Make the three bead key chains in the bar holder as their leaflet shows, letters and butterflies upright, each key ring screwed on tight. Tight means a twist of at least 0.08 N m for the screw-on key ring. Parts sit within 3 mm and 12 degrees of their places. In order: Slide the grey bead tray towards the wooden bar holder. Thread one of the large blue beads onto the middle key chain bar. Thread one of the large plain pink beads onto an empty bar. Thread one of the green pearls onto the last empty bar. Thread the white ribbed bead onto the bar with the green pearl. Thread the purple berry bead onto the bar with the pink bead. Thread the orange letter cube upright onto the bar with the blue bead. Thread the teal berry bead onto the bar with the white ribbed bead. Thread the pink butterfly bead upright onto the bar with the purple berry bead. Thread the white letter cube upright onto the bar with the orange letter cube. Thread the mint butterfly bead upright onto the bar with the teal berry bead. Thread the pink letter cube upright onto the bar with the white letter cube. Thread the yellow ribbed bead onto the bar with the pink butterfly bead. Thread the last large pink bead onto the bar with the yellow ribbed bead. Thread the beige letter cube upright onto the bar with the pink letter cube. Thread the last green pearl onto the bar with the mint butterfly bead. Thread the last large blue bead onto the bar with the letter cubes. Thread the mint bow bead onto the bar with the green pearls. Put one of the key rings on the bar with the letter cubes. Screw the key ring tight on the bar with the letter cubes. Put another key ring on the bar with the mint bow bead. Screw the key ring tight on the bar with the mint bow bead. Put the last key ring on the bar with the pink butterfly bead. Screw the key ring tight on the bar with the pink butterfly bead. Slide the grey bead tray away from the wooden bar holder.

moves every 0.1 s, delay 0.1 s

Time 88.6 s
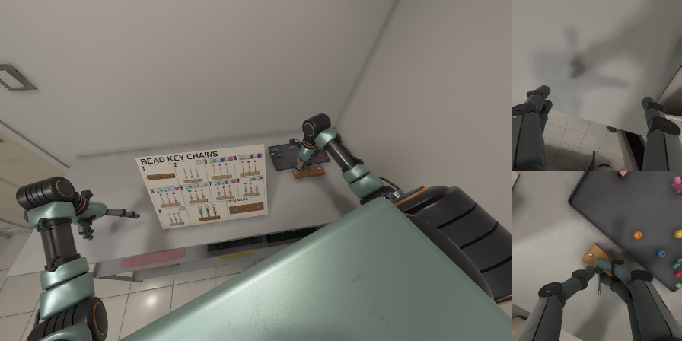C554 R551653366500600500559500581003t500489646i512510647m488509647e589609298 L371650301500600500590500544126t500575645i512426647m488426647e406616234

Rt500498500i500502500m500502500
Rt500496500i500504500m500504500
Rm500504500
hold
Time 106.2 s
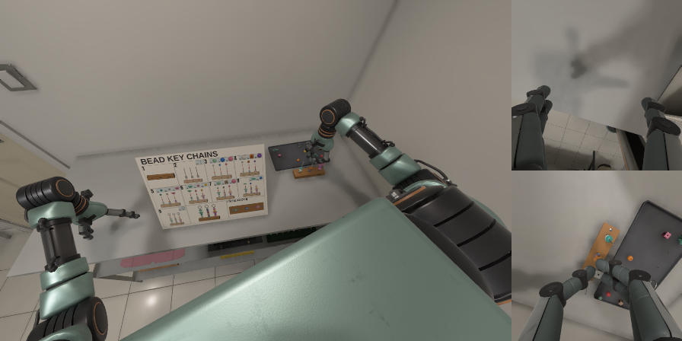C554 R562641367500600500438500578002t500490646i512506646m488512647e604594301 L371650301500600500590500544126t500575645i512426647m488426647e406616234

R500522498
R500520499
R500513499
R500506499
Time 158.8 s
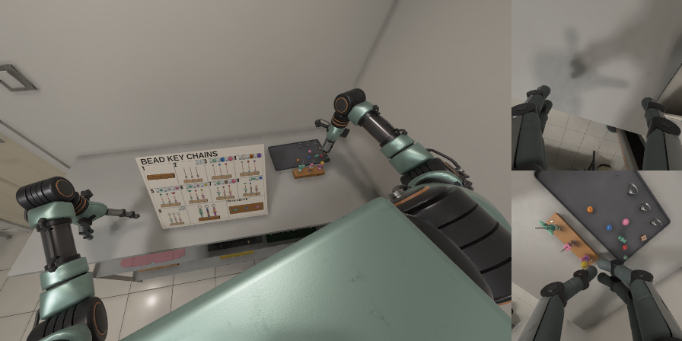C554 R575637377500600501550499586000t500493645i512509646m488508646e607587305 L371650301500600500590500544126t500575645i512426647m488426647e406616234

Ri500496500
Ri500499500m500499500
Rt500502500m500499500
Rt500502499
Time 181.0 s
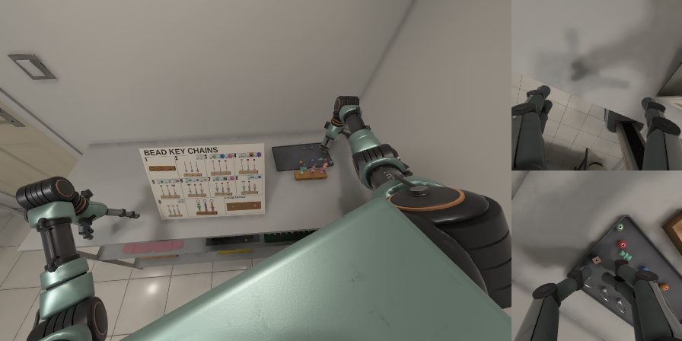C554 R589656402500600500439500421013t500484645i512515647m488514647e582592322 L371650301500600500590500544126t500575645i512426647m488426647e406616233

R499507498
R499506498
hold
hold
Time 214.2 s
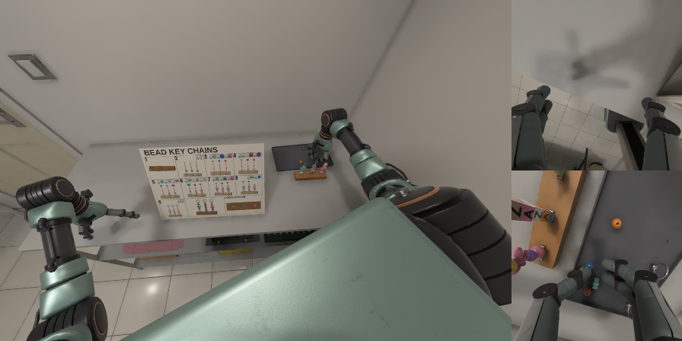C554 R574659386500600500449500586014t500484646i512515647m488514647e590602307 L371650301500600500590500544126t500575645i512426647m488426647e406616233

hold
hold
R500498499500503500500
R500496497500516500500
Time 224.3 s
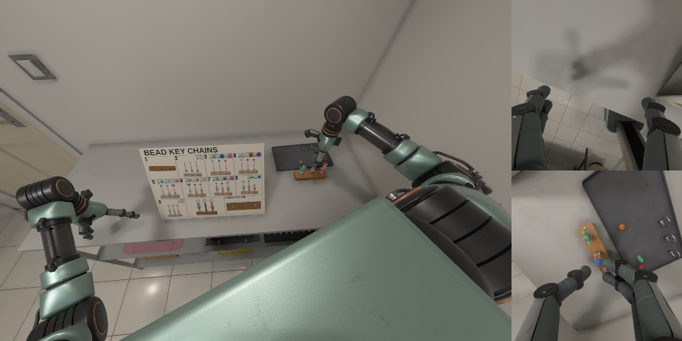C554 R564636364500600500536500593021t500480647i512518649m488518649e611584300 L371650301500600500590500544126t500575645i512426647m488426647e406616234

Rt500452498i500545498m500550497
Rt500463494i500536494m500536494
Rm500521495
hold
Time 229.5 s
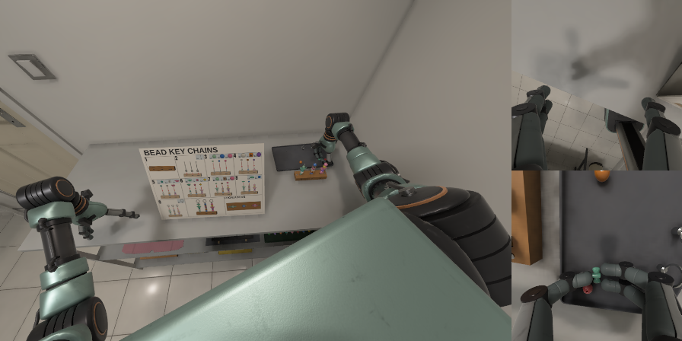C554 R583668390501600497470504595009t500486629i512512630m488513630e585601313 L371650301500600500590500544126t500575645i512426647m488426647e406616233

Rt500503500i500495500m500495500
Rt500499500i500500499m500500499
Rt500501498i500499499m500499499
R500500498
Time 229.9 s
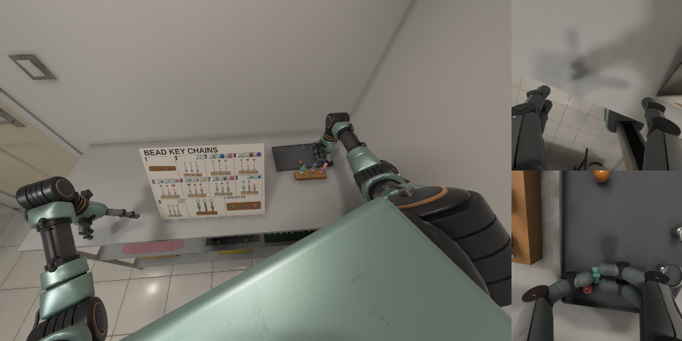C554 R583668390501600497470504595006t500487630i512510631m488510631e585601313 L371650301500600500590500544126t500575645i512426647m488426647e406616233

Rt500503499i500498500m500498500
R499500499
hold
Ri500498499m500498499
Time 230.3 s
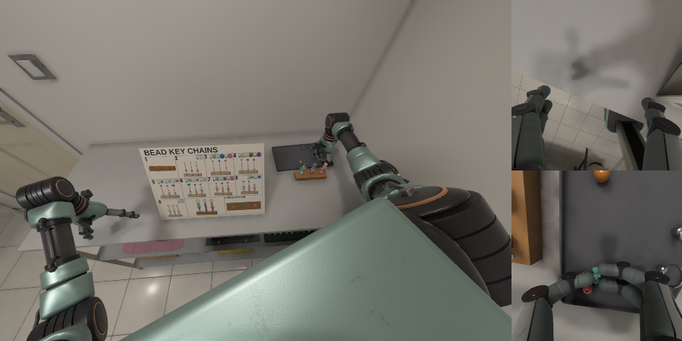C554 R582668390501600497470504595005t500488629i512510631m488510630e585601313 L371650301500600500590500544126t500575645i512426647m488426647e406616234

Rt500501499
hold
hold
R500500498
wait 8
R500498499
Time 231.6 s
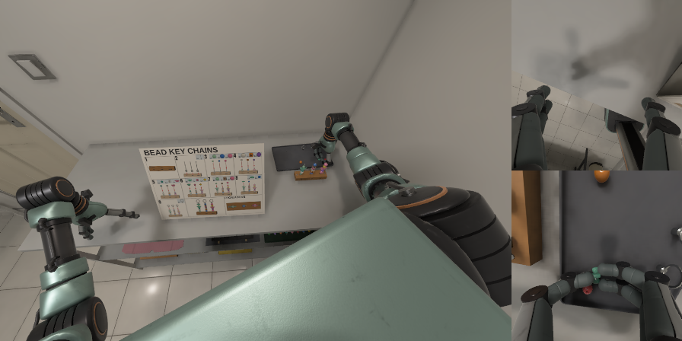C554 R582668390501600497470504595005t500488629i512509630m488510630e585601313 L371650301500600500590500544126t500575645i512426647m488426647e406616233

R499497499
R495497499
R492497498
R489497498
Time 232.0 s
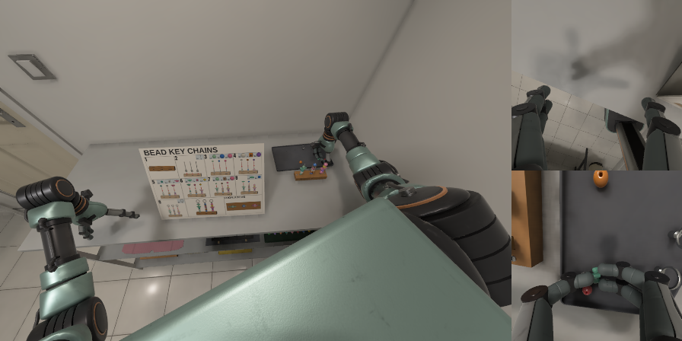C554 R581668390501600496470504595005t500488629i512509630m488509630e584601313 L371650301500600500590500544126t500575645i512426647m488426647e406616233

R487498499
R488499499
R491501499
R495502499
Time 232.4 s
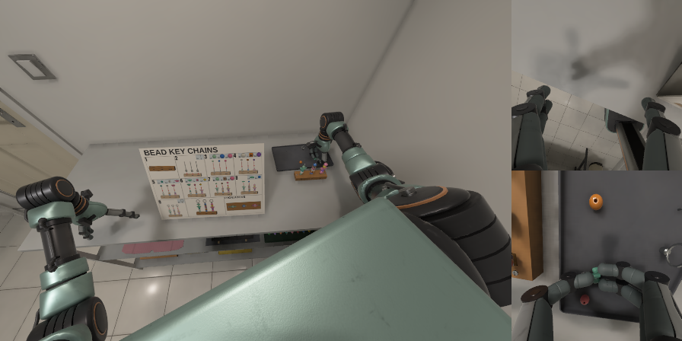C554 R576668390501600497470504595005t500488629i512509630m488509630e583602312 L371650301500600500590500544126t500575645i512426647m488426647e406616233

R498501499
hold
hold
hold
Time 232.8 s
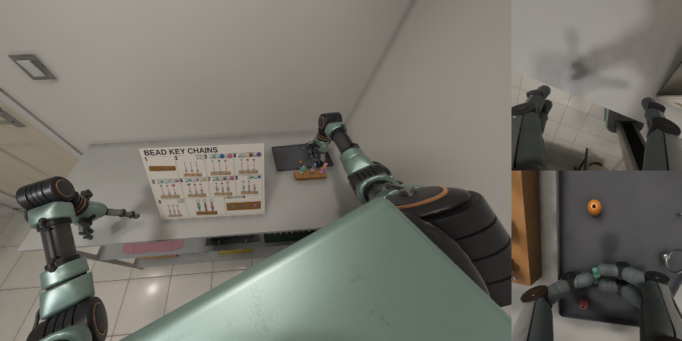C554 R575668390501600497470503595004t500488629i512509630m488509630e581603313 L371650301500600500590500544126t500575645i512426647m488426647e406616234

Rt500501500i500499500
Rt500501500i500500501m500500501
Rt500498500i500502500m500502500
Rt500497500i500503500m500503500
Rt500495500i500505500m500505500
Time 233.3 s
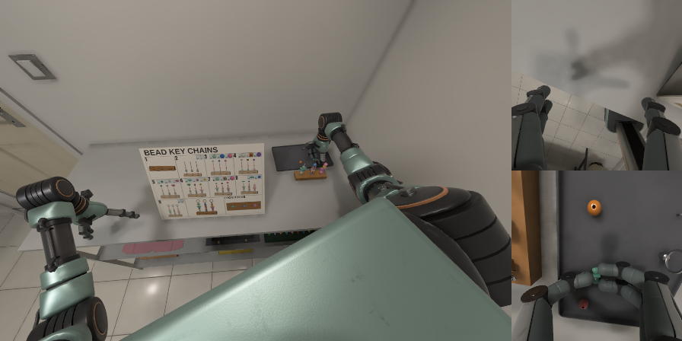C554 R575668390501600497470503595005t500487629i512510631m488509630e581603313 L371650301500600500590500544126t500575645i512426647m488426647e406616234

hold
Rt500498500i500505500
Rm500503501
Ri500503501m500501500
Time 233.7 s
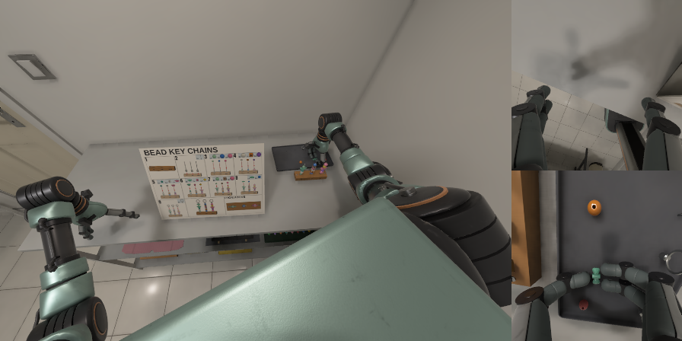C554 R575669390501600497470504595014t500483629i512513630m488514630e581603313 L371650301500600500590500544126t500575645i512426647m488426647e406616234

Ri500501501m500501500
Rm500501500
hold
hold
Ri500500501
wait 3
R500500499
R500501498
hold
hold
R500494498500507500500t500493500i500509500m500508500
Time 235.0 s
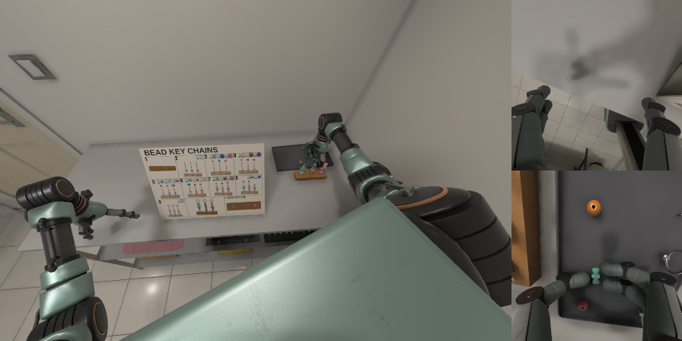C554 R575669390501600497470503595015t500482629i512515630m488515630e581603313 L371650301500600500590500544126t500575645i512426647m488426647e406616234

R500489499500516500500i500511500
R500489500500527500500i500509500
R499492499500536500500i500503500
R500495498500540500500
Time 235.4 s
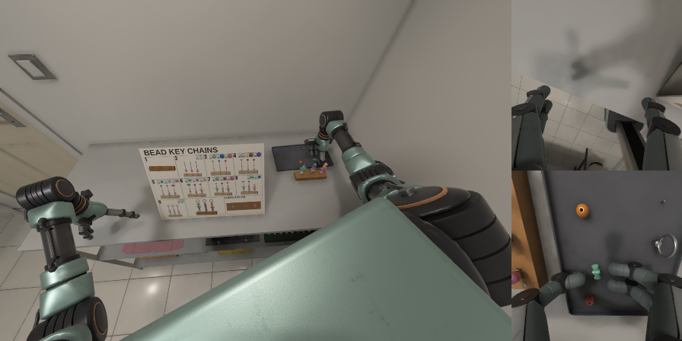C554 R575666390500600497493503600029t500476629i512524630m488522630e583602312 L371650301500600500590500544126t500575645i512426647m488426647e406616233

R500496499500541500500i500499500
R500496500500541500500
R500495500500541500500
R500496500501540500500
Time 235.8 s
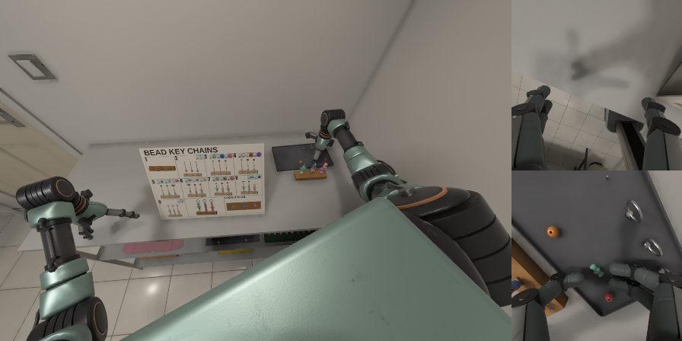C554 R575664390498600497551504586031t500475629i512524630m488523630e584602312 L371650301500600500590500544126t500575645i512426647m488426647e406616233

R499498501501536500500
R499499501500523500500
hold
R500499499500501500500
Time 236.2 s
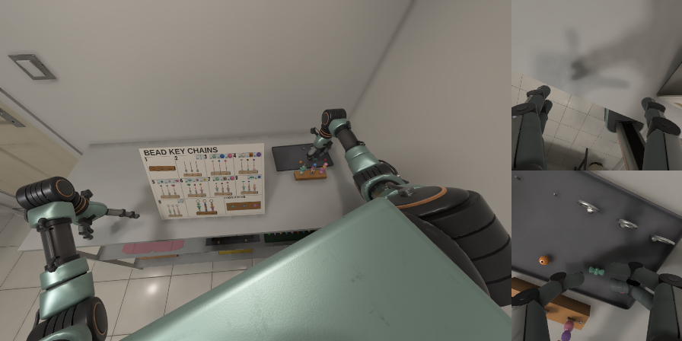C554 R575664391497600498586503551031t500475629i512524630m488523630e584601312 L371650301500600500590500544126t500575645i512426647m488426647e406616233

hold
R500500498
R499508499500498500500
R499516499500497500500
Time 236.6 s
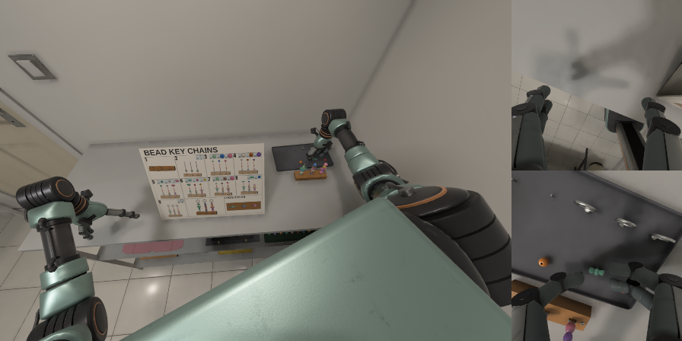C554 R575664391497600498586503551031t500475629i512524630m488523630e584601312 L371650301500600500590500544126t500575645i512426647m488426647e406616233

R499512499
hold
Rm500501501
Ri500500501
hold
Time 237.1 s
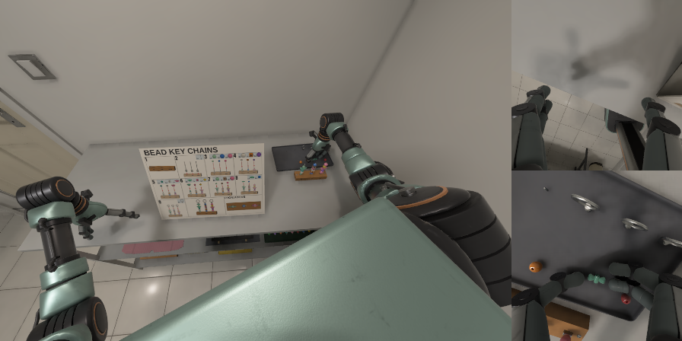C554 R575668391497600498585503553031t500475629i512523630m488523630e582602313 L371650301500600500590500544126t500575645i512426647m488426647e406616234

R500501499
R500499499
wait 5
Rt500504500i500496500m500496500
Rt500505500i500495500m500495500
Ri500495500m500495500
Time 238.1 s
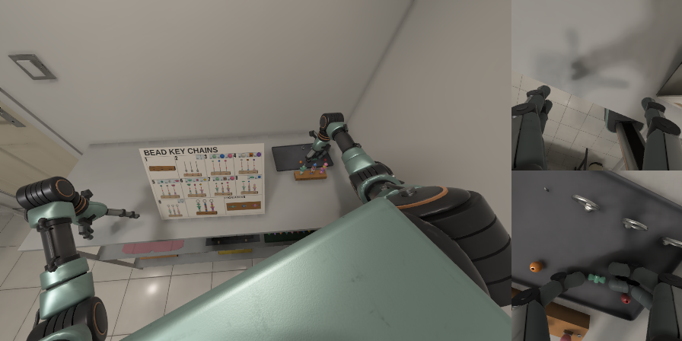C554 R575668391497600498585503552028t500477629i512522631m488522631e582602313 L371650301500600500590500544126t500575645i512426647m488426647e406616234

Rt500503501i500495500m500495500
Ri500495500m500495500
Rt500502500i500495500m500495500
Rt500503500i500495500m500495500
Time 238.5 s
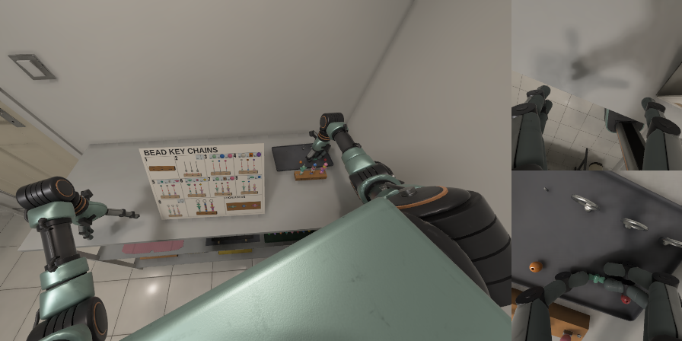C554 R575668391497600498585503553018t500481630i512516630m488516631e582602313 L371650301500600500590500544126t500575645i512426647m488426647e406616233

Rt500499500i500495500m500501500
Ri500495500
R500500499i500495500m500500499
Ri500495500
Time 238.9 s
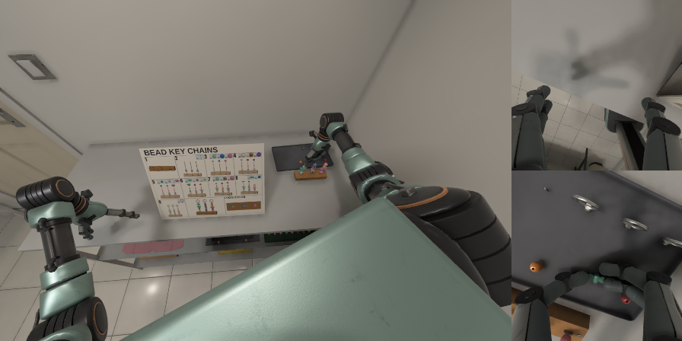C554 R575668391497600498585503553016t500480630i512511631m488516630e582602313 L371650301500600500590500544126t500575645i512426647m488426647e406616233

Ri500495500
R500500499t500502499i500500499
Rt500505498i500499499m500498499
Rm500498500
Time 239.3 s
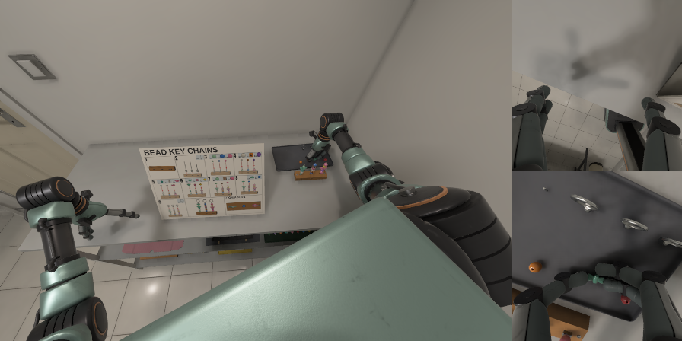C554 R575669391497600498585503552013t500481629i512507630m488516630e582602313 L371650301500600500590500544126t500575645i512426647m488426647e406616234

hold
Rt500502500
hold
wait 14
R500495499
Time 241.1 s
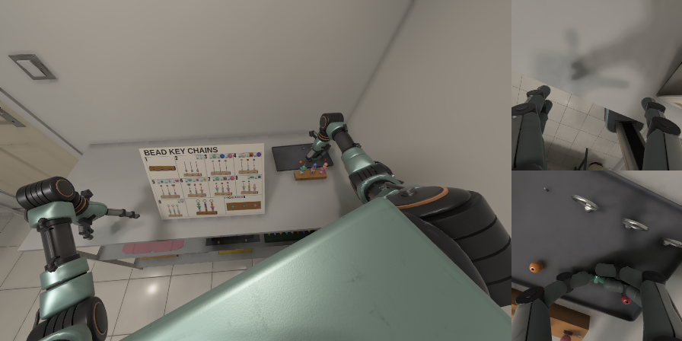C554 R575669391497600498585503553011t500483629i512506630m488516630e582602313 L371650301500600500590500544126t500575645i512426647m488426647e406616234

R500491498
R501488499t500502499i500499500m500496498
R501488499
R500491499
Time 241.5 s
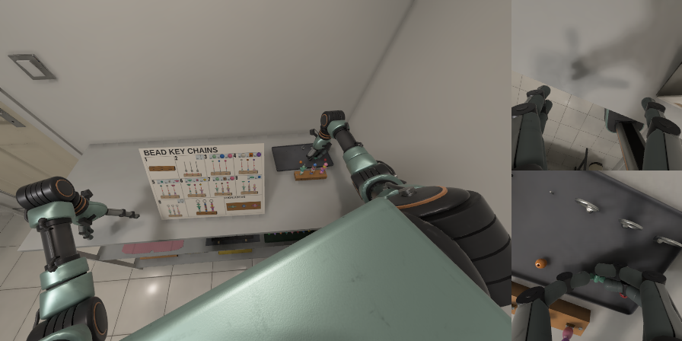C554 R575665391497600498585503553011t500483630i512506629m488516631e583602312 L371650301500600500590500544126t500575645i512426647m488426647e406616233

hold
hold
R499492499
R495486498501499501500
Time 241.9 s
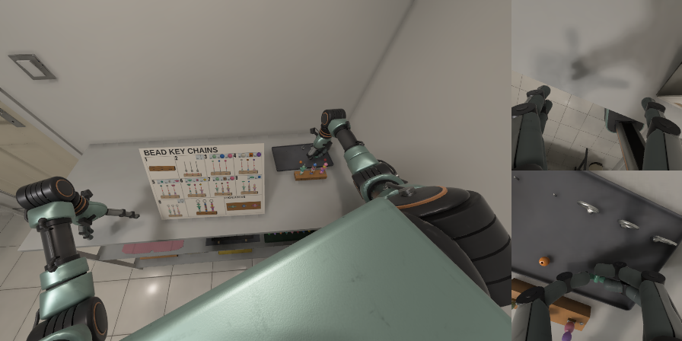C554 R575664391497600498585504552011t500483630i512505629m488516631e584601312 L371650301500600500590500544126t500575645i512426647m488426647e406616233

R484482496503498501500
R473482493504497502500
R464485489506495503500
R456489486507493504500
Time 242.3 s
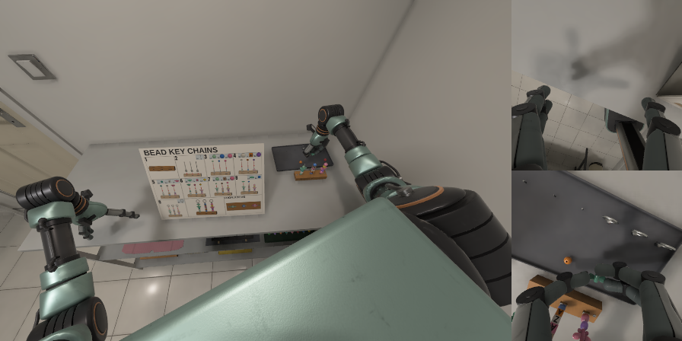C554 R566657389495600503583502556011t500483630i512505629m488516630e586602310 L371650301500600500590500544126t500575645i512426647m488426647e406616233

R454492483509492505500
R456492481510492506500
R459491479511492506500
R461491477512491506500
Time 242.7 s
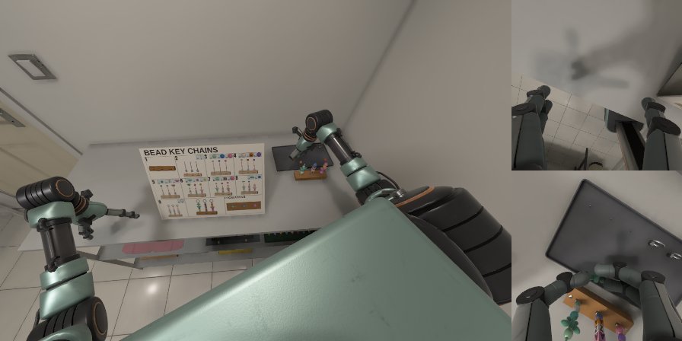C554 R547653382487598516576499565011t500483630i512505629m488516630e587608302 L371650301500600500590500544126t500575645i512426647m488426647e406616233

R464492475513490507500
R469493475513491507500
R472496472513492508500
R476499471514493508500
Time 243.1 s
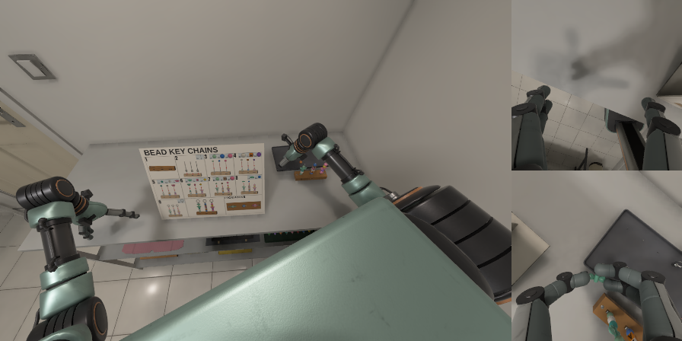C554 R531650372475591533566492574011t500483630i512505629m488516630e590612291 L371650301500600500590500544126t500575645i512426647m488426647e406616234

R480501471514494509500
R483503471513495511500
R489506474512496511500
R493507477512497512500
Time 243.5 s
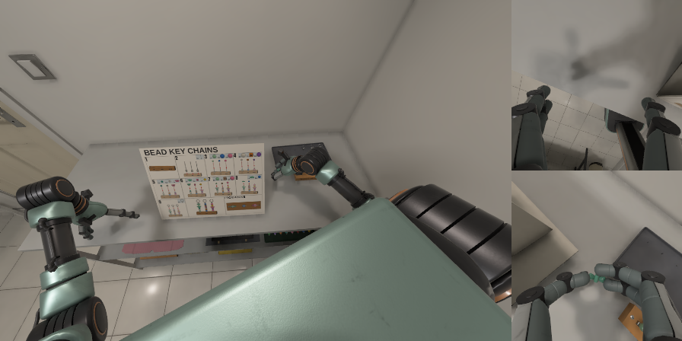C554 R522651361459578547562486577011t500483630i512505629m488516630e597612276 L371650301500600500590500544126t500575645i512426647m488426647e406616234

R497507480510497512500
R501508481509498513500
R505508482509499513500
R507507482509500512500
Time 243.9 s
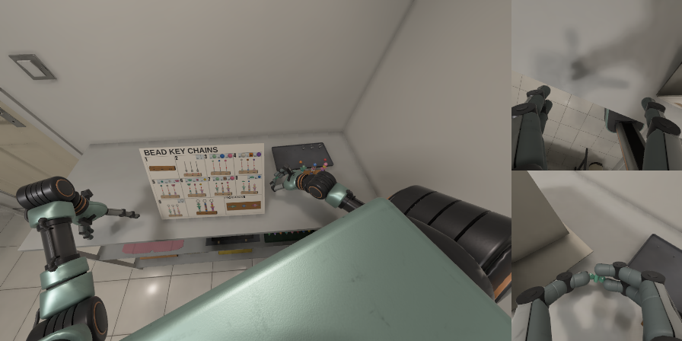C554 R521654352445562556562485577011t500483630i512505629m488516630e605607263 L371650301500600500590500544126t500575645i512426647m488426647e406616234

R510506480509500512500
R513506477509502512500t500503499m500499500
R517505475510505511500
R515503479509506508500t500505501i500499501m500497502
